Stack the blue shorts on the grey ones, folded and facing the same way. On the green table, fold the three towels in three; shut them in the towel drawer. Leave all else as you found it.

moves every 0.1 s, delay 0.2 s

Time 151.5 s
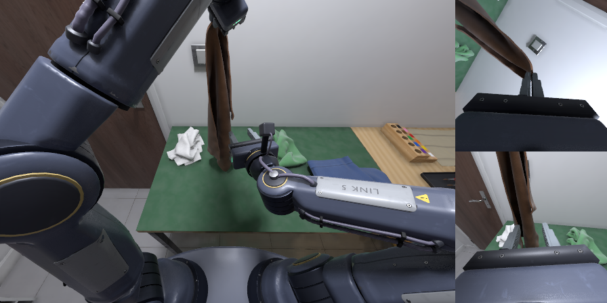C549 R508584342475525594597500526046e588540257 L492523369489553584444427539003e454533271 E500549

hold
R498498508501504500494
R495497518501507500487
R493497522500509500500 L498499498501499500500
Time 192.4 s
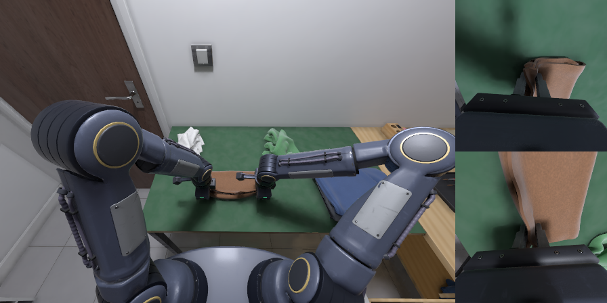C549 R531664333500599515500485599019e594564303 L477664333501599514500486599020e454539289 E500549

R501502501 L498502502
R501503501499500500494 L498503502500500501494
R501503501499500500494 L498503503499500501494
R501503502500500500495 L498503503500500501494
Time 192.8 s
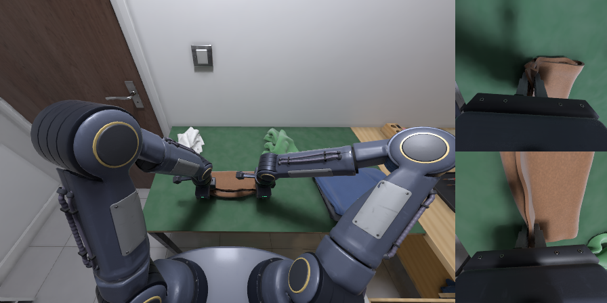C549 R531663334500599514500486599011e594564304 L477663334501599514500486599012e454539289 E500549

hold
hold
L496504501
hold
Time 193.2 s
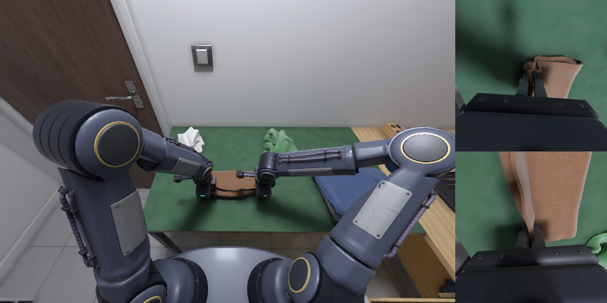C549 R531663335500599514500486599010e594564303 L477663335501599514500486599010e454540290 E500549

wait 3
R501499500 L496498502
R501493501 L496492502
R500490501 L497489502
R500486501 L498486502500500500500
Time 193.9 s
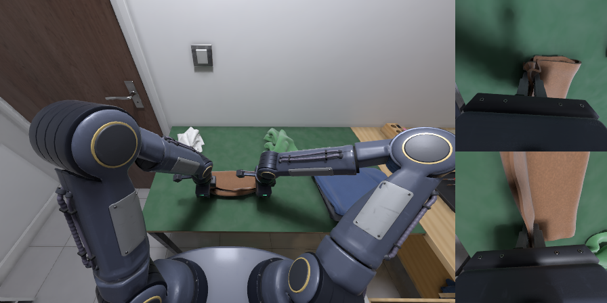C549 R531662335500599514500486599009e594564303 L477662335501599514500486599010e454539289 E500549

R500479504 L499480505
R500474508502500499500e501492491 L499475508501500500500
R500472511 L499472510502500500500
R500472511502500500500 L499472511
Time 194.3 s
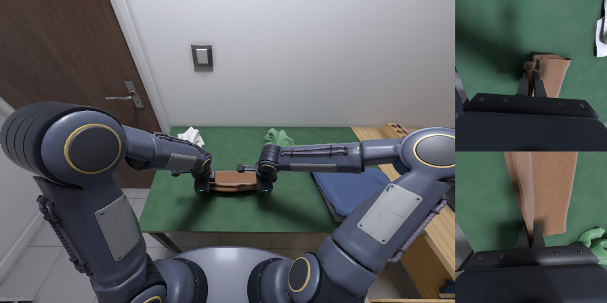C549 R531655337500599514500486599009e594561299 L476655337501599514500486599010e450538285 E500549

R500473511502500500500 L499473510502500501500
R500472510 L500473510502500501500
R499472507503500500500 L499472507503500500500
R498472504504500500500 L497471504503500500500
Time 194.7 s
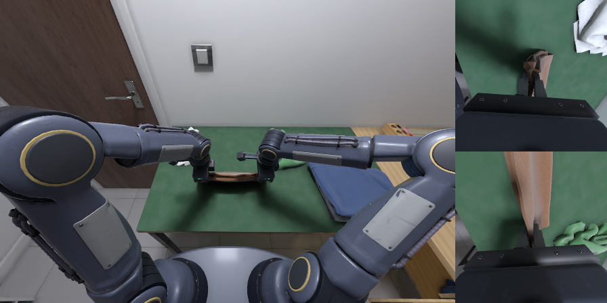C549 R531643342500599516500484599009e594557295 L476643341500599517500483599010e446535280 E500549

R497471502504501500500e498491489 L496470502503500500500
R497471502503501499500e498493490 L496471502503500500500
R497471502503500499500e497492490 L496472503503500501500
R497471502504500500500 L496471503504500501500
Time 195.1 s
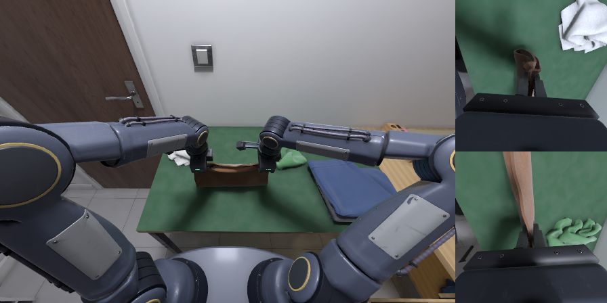C549 R530631344500598520501480598009e593553290 L475631344501598520500480598010e442534274 E500549

R497470502504500500500 L496470502
R497472502503500500500 L497472501503500500500
R498482502 L498483501
hold
